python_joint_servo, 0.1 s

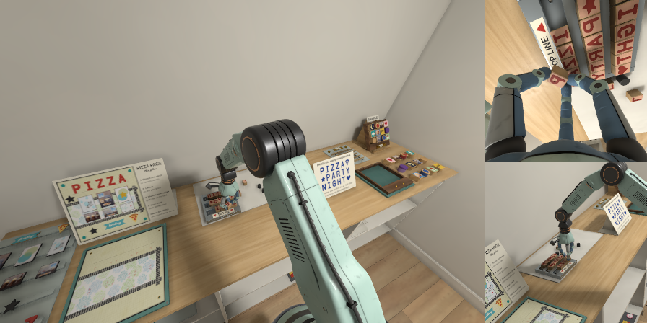R joints -5 40 92 0 43 55, 544 45 81, 0 0 -100, 64 -77 0, 19, tips 0 -35 146, 8 5 146, -7 5 146. Torso joints 311. Base. Camera 49 177 736, 73 -30 -62, -38 -93 0
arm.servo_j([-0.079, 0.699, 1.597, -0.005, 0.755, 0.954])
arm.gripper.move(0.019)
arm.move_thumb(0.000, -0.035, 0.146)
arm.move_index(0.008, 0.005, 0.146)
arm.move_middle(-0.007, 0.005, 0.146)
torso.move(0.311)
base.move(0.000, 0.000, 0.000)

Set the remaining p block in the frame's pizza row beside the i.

arm.servo_j([-0.151, 0.740, 1.511, -0.013, 0.802, 0.604])
arm.gripper.move(0.004)
arm.move_thumb(0.000, -0.025, 0.143)
arm.move_index(0.006, -0.001, 0.144)
arm.move_middle(-0.007, -0.001, 0.145)
